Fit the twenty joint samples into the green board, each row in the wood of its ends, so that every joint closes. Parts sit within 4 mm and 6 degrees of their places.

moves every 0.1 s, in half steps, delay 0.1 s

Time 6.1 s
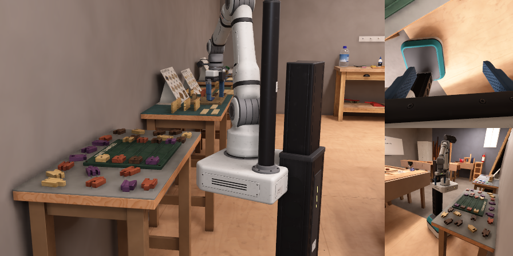C512 R526567735500600499551501586110e544465654

hold
B500500498
B500500491
B500500481
B500500467
R502500501 B500500455
B500500443
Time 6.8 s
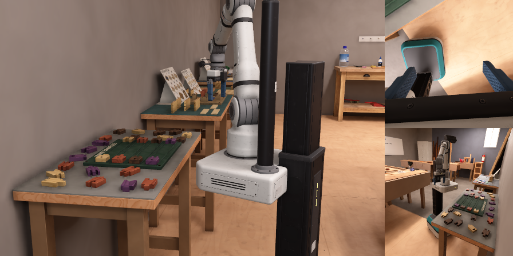C512 R529567736500600499553501585110e545465655

R502500501 B500499431
R503500499 B501499418
B502498407
B500499399
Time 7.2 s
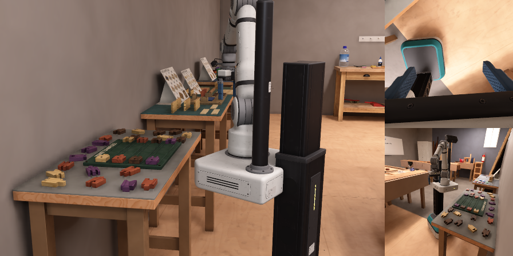C512 R544566738500600499563501578110e550465657

B499499392
R502498497 B501496390
B501496384
B499499383
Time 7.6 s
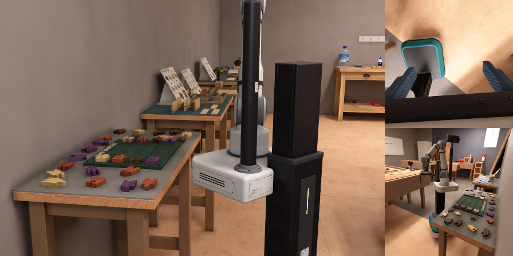C512 R569566740500600500578500562110e557465659

R499494490 B499497382
B501492388
B499495391
R495498497500502500500 B497497393
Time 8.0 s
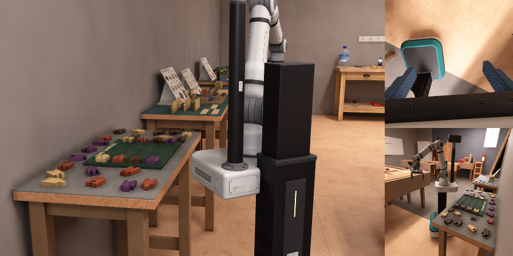C512 R600567736499600499591501540110e567465659

R495490485 B502491401
B502490411
R503508509 B498496423
B498494426
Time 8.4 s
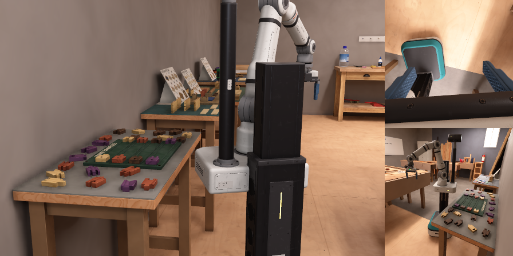C512 R627568725499600499599502516110e576465657

B498491435
B496492441
B496493448
R492492495501498498500 B497490459
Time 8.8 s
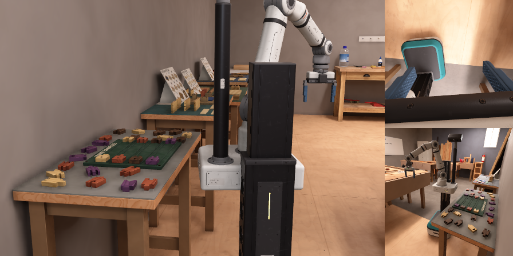C512 R640568713499600499600501501110e580465655

B497490470
B498491480
B504490482
B514490477
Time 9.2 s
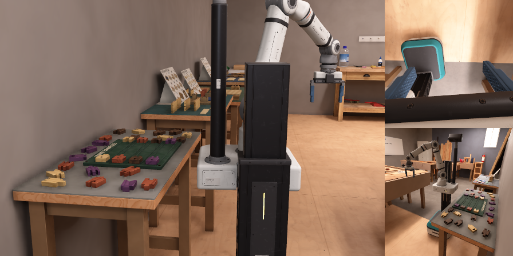C512 R645567707499600500600501495110e582465654

B526490473
B535492471
B542492468
B545493463
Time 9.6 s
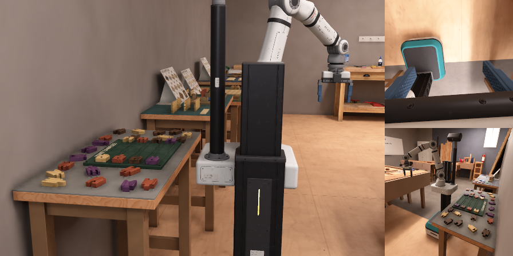C512 R654566709499600500599501486110e587465661

B545493459
B541493460
B534492466
B524491478
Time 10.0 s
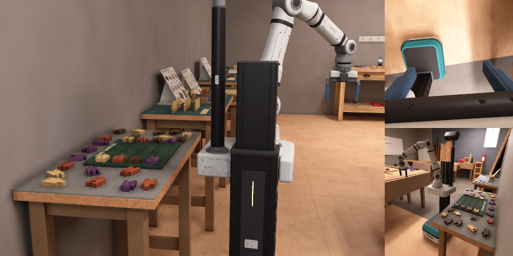C512 R665567716499600500597501475110e593465676

R498500499 B512491493
B503490506
B501490512
B502490518
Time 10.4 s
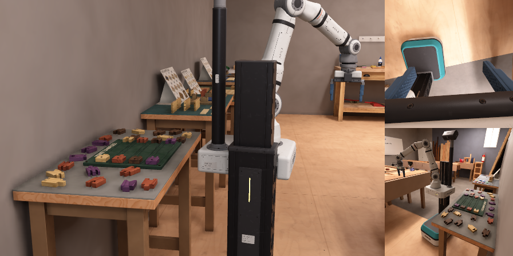C512 R670567718499600500595501470110e596465682

B504490527
R501500503 B505490536
R500500500 B507490547
B508490556
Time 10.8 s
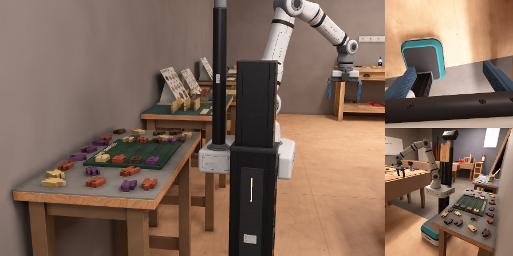C512 R668567723499600500596501474110e595465684

B510491566
R499500502 B511491577
B512492587
B512492597
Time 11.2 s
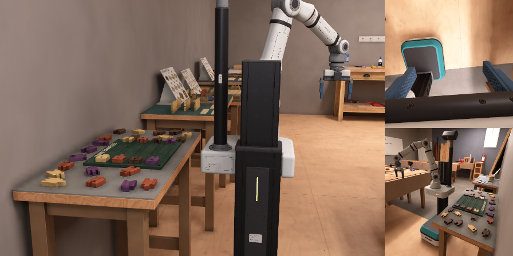C512 R661567735499600500599501483110e593465689

B512493604
B514494612
R496500502500498500500 B515495618
B514494624
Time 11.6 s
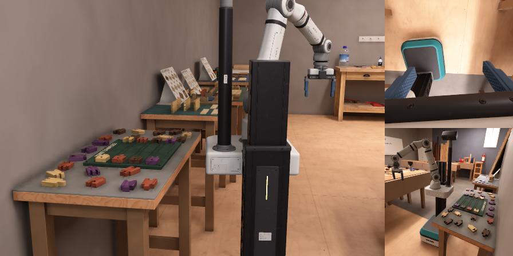C512 R647567755499600500600501501110e588465698

B514496627
B516500628
R491500506 B515499631
B514499633
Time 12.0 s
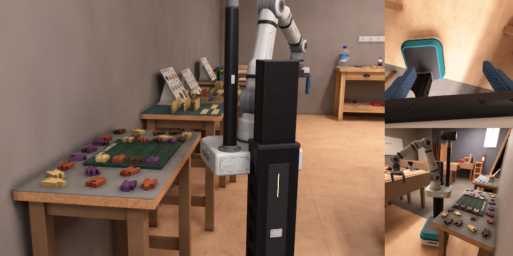C512 R623567777499600499597501525110e579465707

B518504627
B519506624
B516501620
B517504622
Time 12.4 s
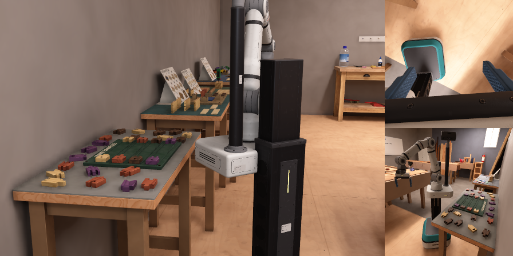C512 R588567794500600499586500550110e567465715

B519510611
B515505607
B513505607
B516512593
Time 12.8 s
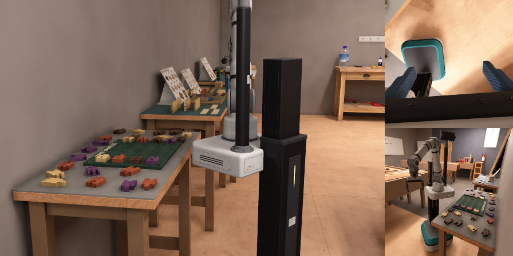C512 R551567802500600499568500573110e553465720

B516512584
R496500500 B512506576
B512510572
B512514560
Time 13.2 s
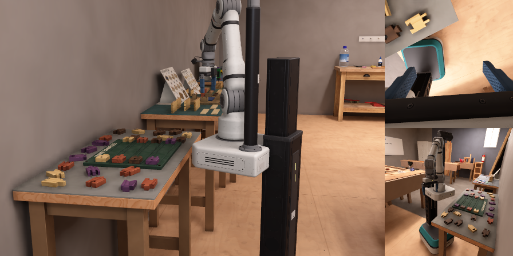C512 R518567800500600499547501588110e539465720

R485500493 B508511557
B507512560
B508516548
B505514543
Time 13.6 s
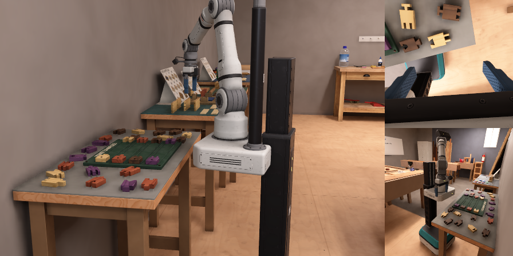C512 R494567794500600499531501595110e528465719

R507500504500502500500 B504514543
B503516536
B501517530
B500516527
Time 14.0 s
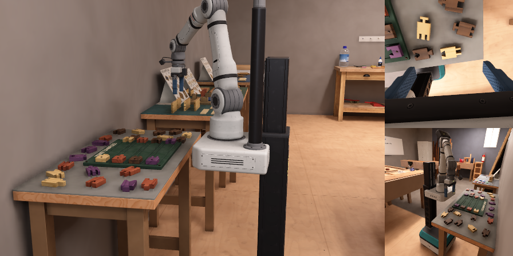C512 R480567788500600499522501598110e522465717

B500517521
B499517512
R498500499
hold
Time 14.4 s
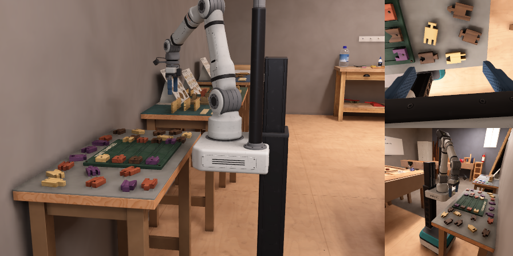C512 R474567785501600499518500598110e520465716

hold
hold
hold
hold
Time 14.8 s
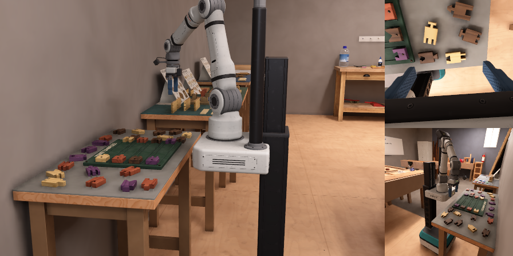C512 R475567785501600499518501598110e520465716

hold
hold
hold
hold
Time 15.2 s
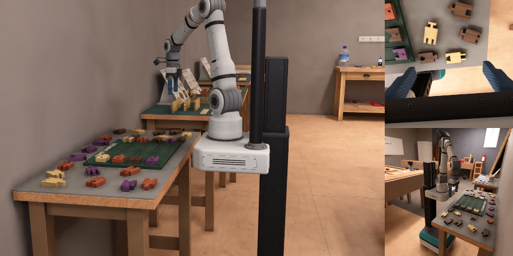C512 R475567785500600499517501598110e520465716

B500500500
hold
R500498500e502508497
Re504514493
Re505520492
Re506522490
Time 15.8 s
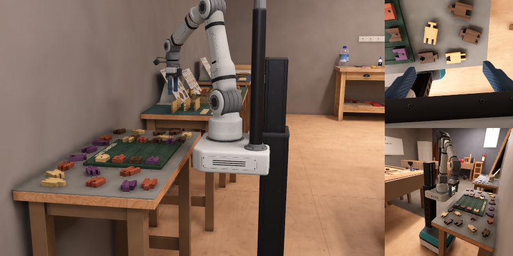C512 R475567785500600499517501598110e521467716

Re506528490
Re508532488
Re508534488
R500498500e508536488
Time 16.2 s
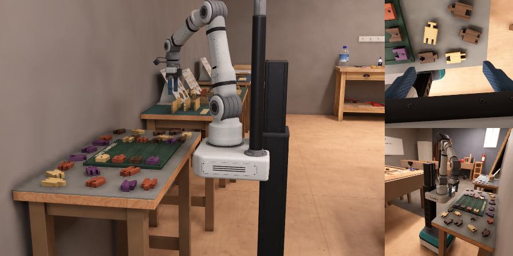C512 R475567785500600499517501598110e522472714

Re508538488
Re508540488
Re506540490
Re506540490
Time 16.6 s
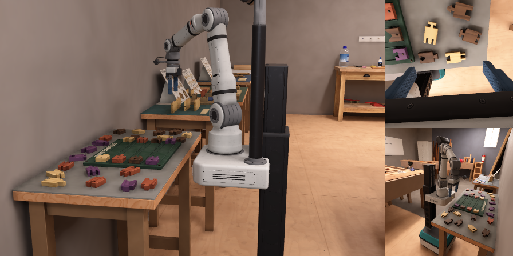C512 R475566785500600499517500598110e524480711

R500500500e505540492
Re505540492
Re504540493
Re504540493
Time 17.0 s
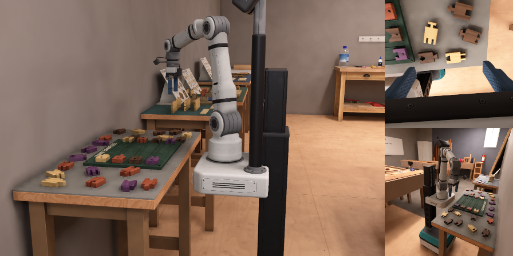C512 R475566785500600499517501598110e525488710

Re503542495
R500502500e503540495
Re502532497
Re501522498
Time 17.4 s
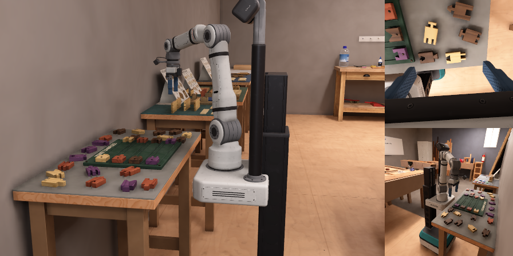C512 R475567785500600499517501598110e526497708

hold
Re501510498
hold
hold
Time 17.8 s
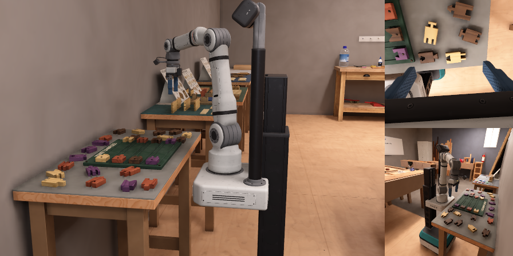C512 R475566785500600499517501598110e526500708

hold
hold
R507518500500518500460
R516538498500538500460
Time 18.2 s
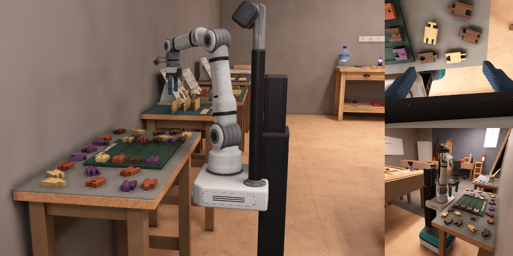C512 R475567785500600499518500598110e526500708

R524560499500562500460
R530576498500578500460
R534588498500590500463
R536594499500596500500
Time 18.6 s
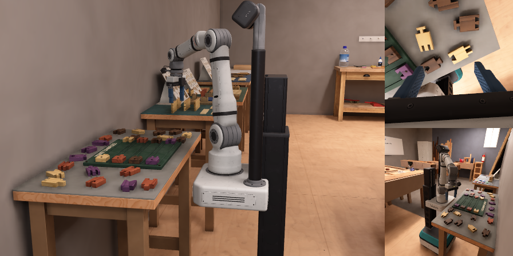C512 R480580785500600499561500579078e527500708

R538596500500600500500
R538598500500598500500
R533592497500586500500
R528580497500572500500
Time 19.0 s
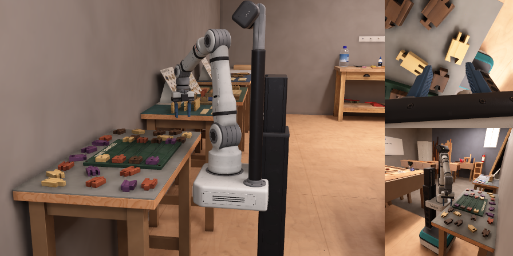C512 R488600785500600499598500522054e527501710

R520562499502554501500
R514546500502538501500
R507524500500520500500
hold
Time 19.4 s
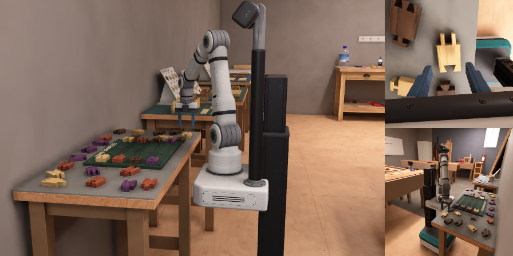C512 R492612784500600499599500486054e525502715

hold
hold
R499520502
R499542502
R499548502501498498500
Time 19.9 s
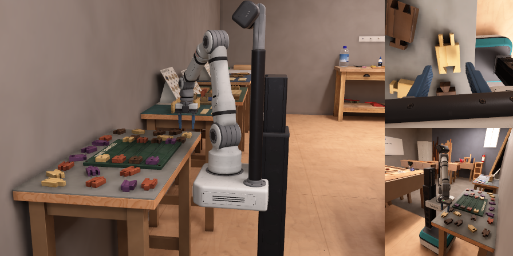C512 R492614784500600499599500485054e525502716

R500538500501500498480
R499524497
R500512500
hold
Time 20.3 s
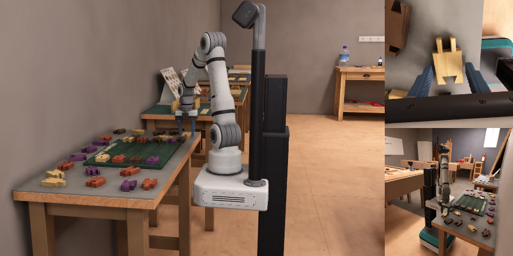C512 R492622785501600499599499485049e522503721

R500500500
hold
hold
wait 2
R500470500
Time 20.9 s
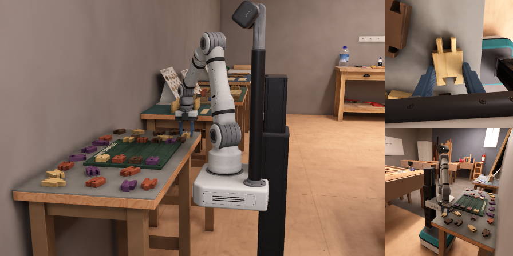C512 R491622784501600499599499485043e522503721

R498442496
R484436478
R465450454
R442466424
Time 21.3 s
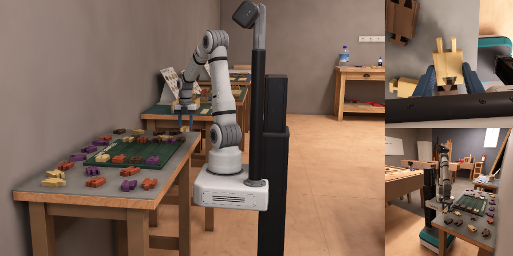C512 R489612782501600500599499485043e525502715

R428476401
R418486390
R417494389
R417498389
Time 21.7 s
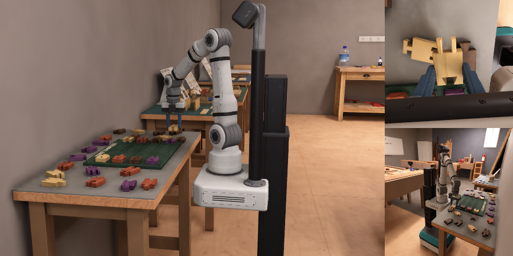C512 R474608762502600500599499486043e527500704

R416500387
R416500387
R415500388
R417502389
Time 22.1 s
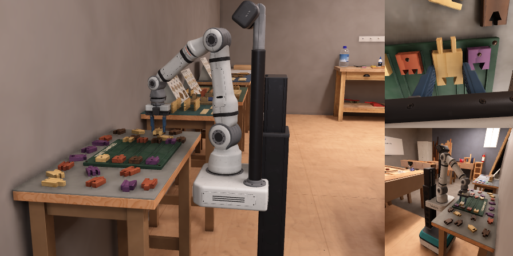C512 R457608739502600500599498486043e526500700

R417502389
R415500388
R415500388
R415502388
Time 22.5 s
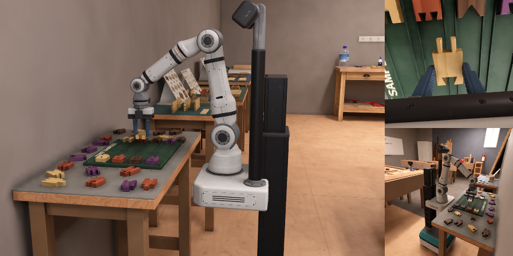C512 R440608716502600501599498486043e519500698

R415504388
R416506387
R417510389
R426514400
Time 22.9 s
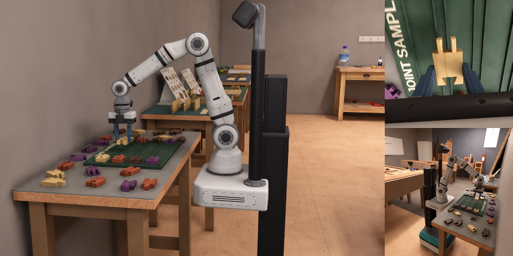C512 R424608693502600501599498486043e506503695

R437518417
R453518439
R468516458
R482510479
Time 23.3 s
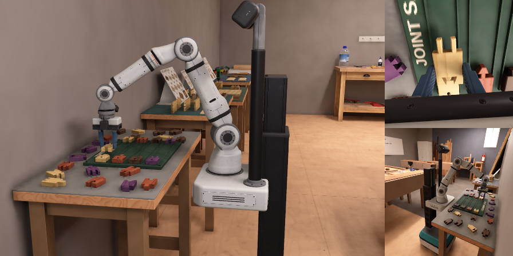C512 R412612678502600500599498486043e493508689

hold
hold
hold
hold
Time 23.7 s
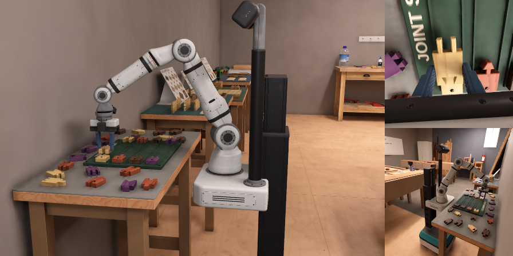C512 R411613676501600500599499485043e491509688

hold
R503500502
R505500503
R505502503
R502504501
R500506500
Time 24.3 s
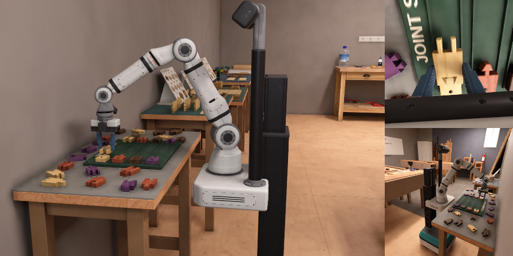C512 R411613677501600500599499485043e491509688

R500508500
R500510500
R500510500
R500510500
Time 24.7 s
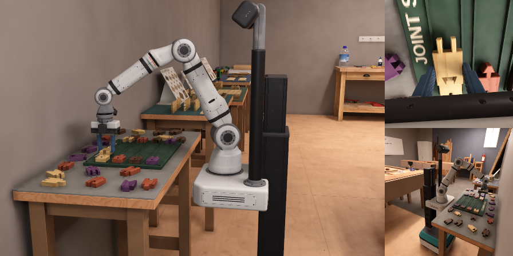C512 R411615677501600500599499485043e491510688

R500510500
R500510500
R500510500
R500510500
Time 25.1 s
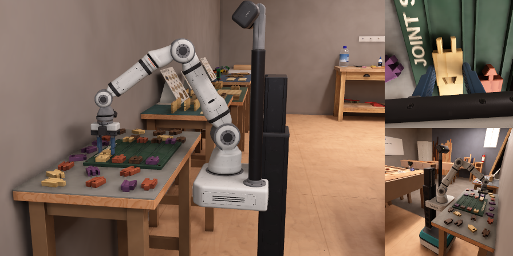C512 R411617677501600500599499485043e490510688

R500510500
hold
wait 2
R500500500500502500511
hold
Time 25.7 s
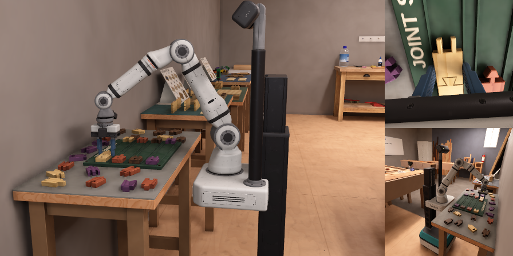C512 R411619677501600500599499485043e489511688

R500500500500500500500
hold
hold
hold
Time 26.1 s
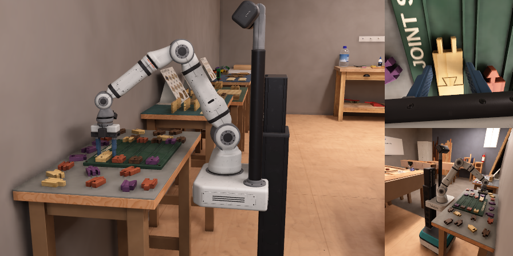C512 R411619677501600500599499485054e489511688

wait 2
R500480500
R502460504500498500500
R515456524500490500500
R531464551500482500500
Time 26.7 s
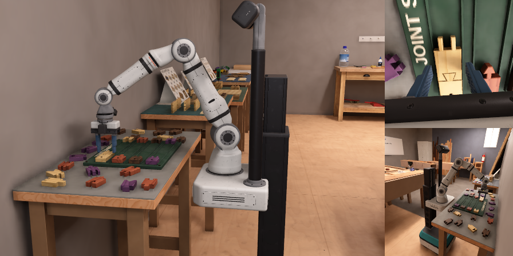C512 R411614677501600500599499486054e491510688

R550476585500470500500
R566484609500460500500
R573490620500454500500
R574494621500454500500
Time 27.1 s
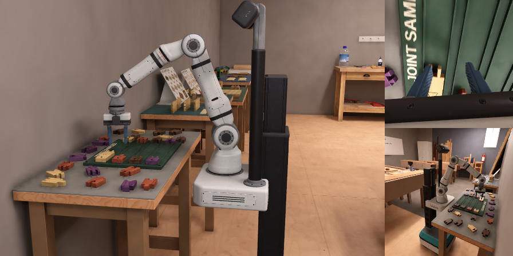C512 R422609696501600500600499510054e501505694

R573498620500454500500
R573500623503454499500
R573500623503452499500
R573500623503452499500
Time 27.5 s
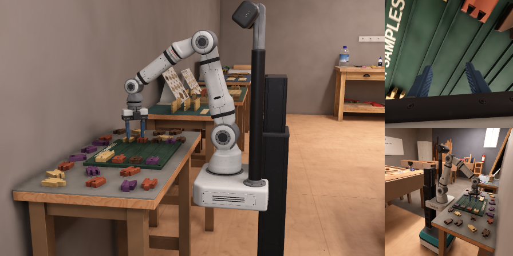C512 R437609720500600499591500541054e513502699

R571500622501454498500
R571502622501454498500
R572504625503454499500
R571506622503454499500
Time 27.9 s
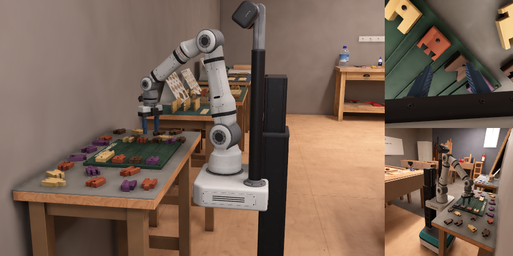C512 R452609745500600498572501569054e519501704

R565508610501460498500
R554512594501466498500
R539512568503474499500
R527512546503482499500
